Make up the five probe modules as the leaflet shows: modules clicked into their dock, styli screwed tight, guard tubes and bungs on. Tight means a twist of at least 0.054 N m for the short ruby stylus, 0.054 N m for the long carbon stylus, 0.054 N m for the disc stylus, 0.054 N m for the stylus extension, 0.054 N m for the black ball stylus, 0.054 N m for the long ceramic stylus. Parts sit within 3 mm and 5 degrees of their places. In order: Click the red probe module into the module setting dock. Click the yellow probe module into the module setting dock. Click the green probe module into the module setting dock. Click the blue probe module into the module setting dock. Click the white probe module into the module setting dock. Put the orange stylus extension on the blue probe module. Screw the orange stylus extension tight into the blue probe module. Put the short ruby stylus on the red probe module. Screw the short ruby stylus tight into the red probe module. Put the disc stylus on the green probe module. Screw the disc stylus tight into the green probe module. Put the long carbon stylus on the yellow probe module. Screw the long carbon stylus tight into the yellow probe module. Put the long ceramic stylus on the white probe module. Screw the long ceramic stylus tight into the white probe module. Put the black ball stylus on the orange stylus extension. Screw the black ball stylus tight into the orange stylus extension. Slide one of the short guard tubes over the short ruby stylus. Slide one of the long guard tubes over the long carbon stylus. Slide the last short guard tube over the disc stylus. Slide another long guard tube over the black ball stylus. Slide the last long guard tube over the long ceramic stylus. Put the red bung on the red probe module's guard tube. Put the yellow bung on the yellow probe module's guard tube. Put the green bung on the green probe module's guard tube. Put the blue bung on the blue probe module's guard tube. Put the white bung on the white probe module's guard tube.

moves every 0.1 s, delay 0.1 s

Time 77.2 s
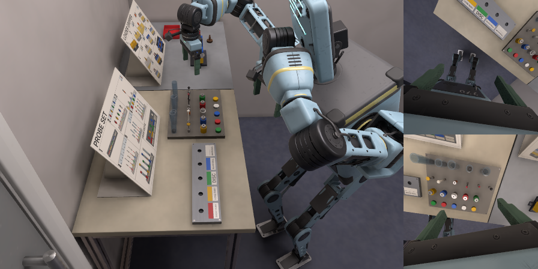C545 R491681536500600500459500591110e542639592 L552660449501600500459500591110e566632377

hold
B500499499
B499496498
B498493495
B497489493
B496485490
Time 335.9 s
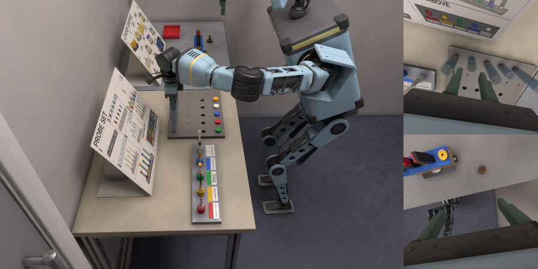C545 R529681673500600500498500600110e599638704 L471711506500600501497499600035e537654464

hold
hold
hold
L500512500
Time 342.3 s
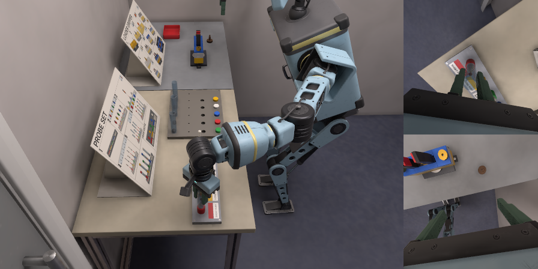C545 R529681673500600500498500600110e598639705 L500716398499600500428499570025e572661428

L501502501
L500502500
hold
L499501500
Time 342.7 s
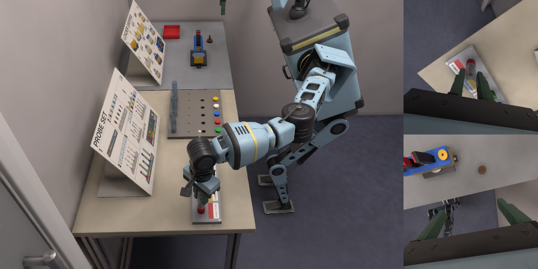C545 R529681673500600500498500600110e598639705 L500717398499600500428499569025e572661428

hold
L500500500
hold
L500500500
L500503500
L500506500
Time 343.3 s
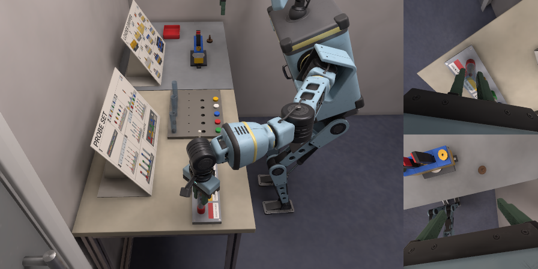C545 R529681673500600500498500600110e598639705 L500717398499600500428499569025e572661428

hold
L500501500500500500514
L500502500500500500511
L500501500
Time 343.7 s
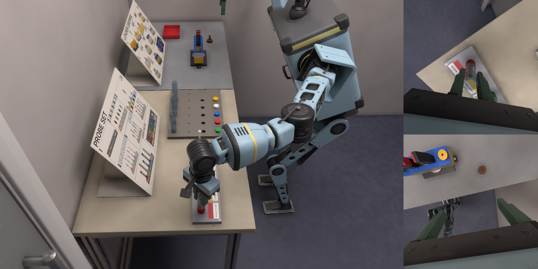C545 R529681673500600500498500600110e598639705 L500718398499600500428499569037e572661428

hold
L500497500
L500486500
L499471501
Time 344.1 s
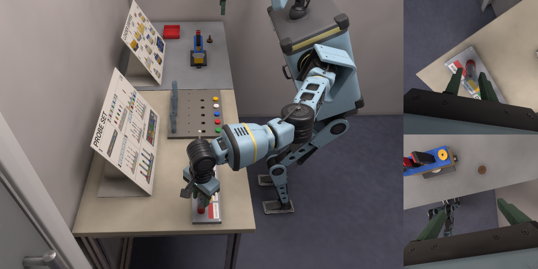C545 R529681673500600500498500600110e598639705 L500718398499600500428499569036e572661428

L498457504
L497452510500502500500
L493460525500506500500e498482504
L488473540500510500500e499484504
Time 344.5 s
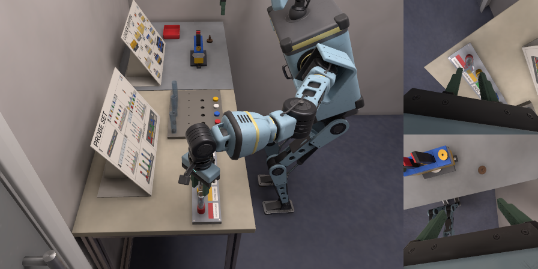C545 R529681673500600500498500600110e598639705 L499700401498600500430499571036e571654429

L485488549500512499500
L484498552500512499500
L483503554500512500500
L484503554500513500500
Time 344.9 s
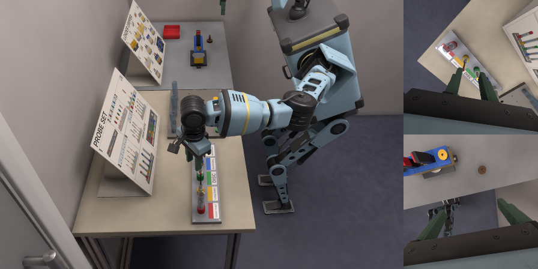C545 R529681673500600500498500600110e598639705 L492695422499600500443500582036e569651431

L484503554501513500500
L484503554501513500500
L483503554500513500500e482495515
L483503554500513500500e479494518
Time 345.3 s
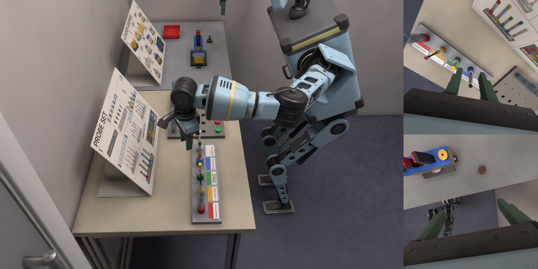C545 R529681673500600500498500600110e598639705 L486697446499600500460500592036e561650436

L484502553501512500500e478493520
L484503553501512500500
L484503553500513500500
L484504554500513500500
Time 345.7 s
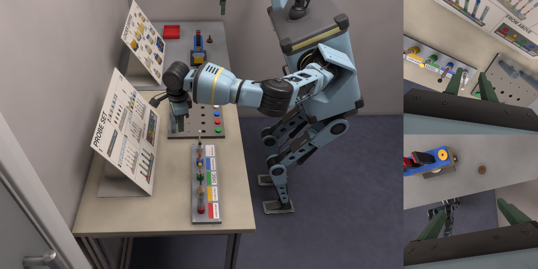C545 R529681673500600500498500600110e598639705 L479698469499600500478500597036e551648446

L484504553501512500500
L485506550501512500500
L490513534500508501500
L495518516500504501500
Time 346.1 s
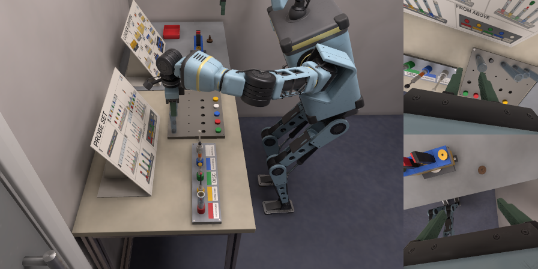C545 R529681673500600500498500600110e598639705 L473700491500600501496499600036e542649457

L498513504
hold
L500500500
hold
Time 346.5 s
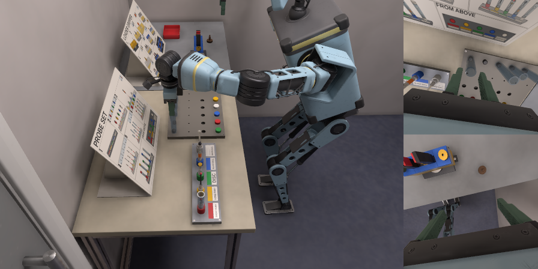C545 R529681673500600500498500600110e598639705 L472705493499600501497499600036e541651458

L500502500
L500513500e500501500
L500525500
L500533500
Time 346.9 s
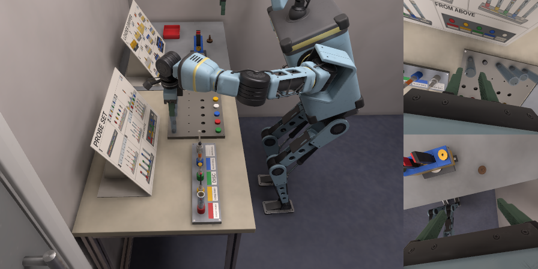C545 R529681673500600500498500600110e598639705 L472709493499600501497499600036e541652457

L500536499
L500534499
L500526500
L500514501
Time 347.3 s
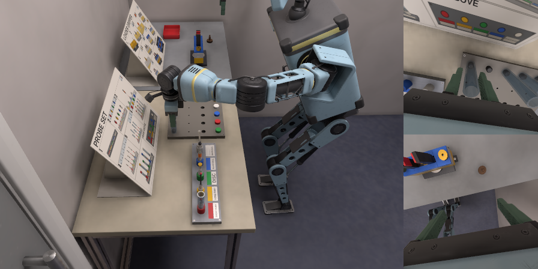C545 R529681673500600500498500600110e598639705 L472723493499600501497499600036e540658457

hold
hold
L500500500500500500465
hold
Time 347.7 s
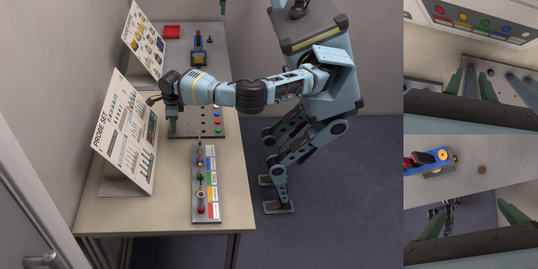C545 R529681673500600500498500600110e598639705 L472725493499600501497499600036e540659457

hold
hold
L500498500
L500488500
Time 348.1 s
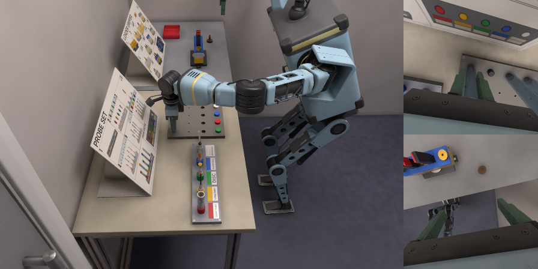C545 R529681673500600500498500600110e598639705 L472725493499600501497499600025e540659457

L501476499
L503464492500499500500
L506458484500497500500
L510462471500494500500e515482484
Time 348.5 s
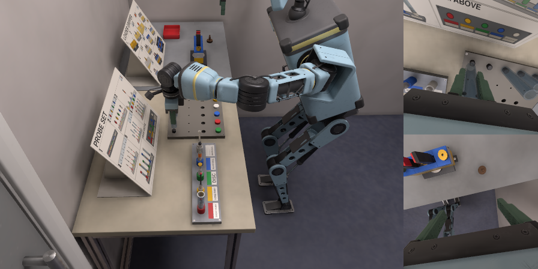C545 R529681673500600500498500600110e598639705 L473711490499600501495499600025e543653454

L514472461500492499500e521487478
L516482454500491499500e524492475
L518487452500491499500
L518487451500490500500
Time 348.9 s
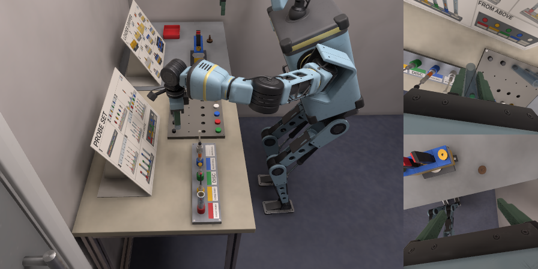C545 R529681673500600500498500600110e598639705 L479702471499600501483499598025e553649444

L518488451500490500500
L517488451500490500500
L517488451499490500500
L517488451499491500500
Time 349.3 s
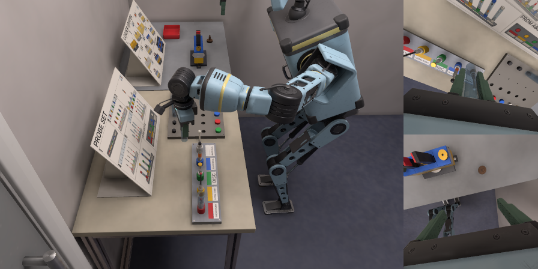C545 R529681673500600500498500600110e598639705 L487696450499600501468499595025e563650435

L518489451500491499500e521500487
L518488451500490499500e518497490
L517488452500490500500
L517490452499490500500
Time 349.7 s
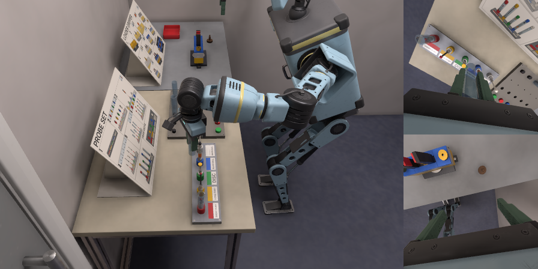C545 R529681673500600500498500600110e598639705 L494691429499600501455499589025e571650430

L516492455499491500500
L511504470500494500500
L506514485500497500500
L502512495
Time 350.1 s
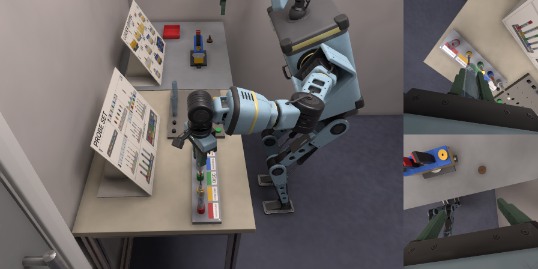C545 R529681673500600500498500600110e598639705 L499692415499600501447499585025e575652428

hold
hold
L500513501
L500528501
